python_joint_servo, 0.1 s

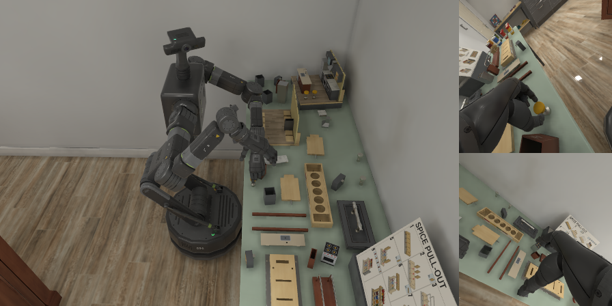R joints -44 88 91 108 92 -98 16, 336 -479 1221, 0 0 -100, 100 0 0, 96, tips 15 -12 123, 21 106 124, 4 106 125, -13 107 122, -28 104 102. L joints 70 -8 -93 80 71 -49 -2, 326 -249 859, 0 0 -100, 1 100 0, 17, tips 15 -24 124, 15 -69 125, 6 -43 74, -10 -40 66, -21 -39 60. Torso joints 322. Base. Camera 305 -1383 2124, -6 72 -69, 100 5 -3
right.servo_j([-0.775, 1.533, 1.586, 1.878, 1.610, -1.706, 0.272])
right.gripper.move(0.096)
right.move_thumb(0.015, -0.012, 0.123)
right.move_index(0.021, 0.106, 0.124)
right.move_middle(0.004, 0.106, 0.125)
right.move_ring(-0.013, 0.107, 0.122)
right.move_little(-0.028, 0.104, 0.102)
left.servo_j([1.219, -0.136, -1.629, 1.388, 1.232, -0.853, -0.043])
left.gripper.move(0.017)
left.move_thumb(0.015, -0.024, 0.124)
left.move_index(0.015, -0.069, 0.125)
left.move_middle(0.006, -0.043, 0.074)
left.move_ring(-0.010, -0.040, 0.066)
left.move_little(-0.021, -0.039, 0.060)
torso.move(0.322)
base.move(0.000, 0.000, 0.000)

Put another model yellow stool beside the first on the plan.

left.servo_j([1.213, -0.136, -1.632, 1.383, 1.228, -0.848, -0.046])
left.gripper.move(0.009)
left.move_thumb(0.016, -0.032, 0.122)
left.move_index(0.016, -0.061, 0.123)
left.move_middle(0.006, -0.043, 0.072)
left.move_ring(-0.010, -0.040, 0.064)
left.move_little(-0.021, -0.040, 0.058)
